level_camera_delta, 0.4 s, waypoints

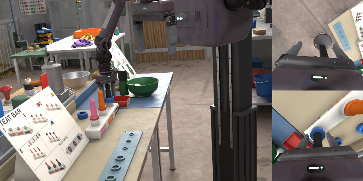R -193 530 1771, 0 100 0, -71 0 -71, 63. L 37 157 913, 0 100 0, -64 0 77, 110. Base. Camera 639, -3 28 96, 100 9 0

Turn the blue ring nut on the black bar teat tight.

R500500500499397500500 L500500500500500500500 B500500500
